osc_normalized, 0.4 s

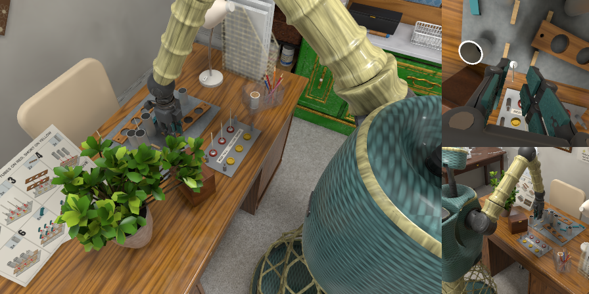R 700 -237 137, 0 0 -100, -21 -98 0, 28. Base. Camera 296 335 942, 21 -56 -80, -95 -32 -3

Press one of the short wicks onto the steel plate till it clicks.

[0.005, 0.002, -0.117, 0.000, 0.000, 0.000, 0.50, 0.000, 0.000, 0.000]
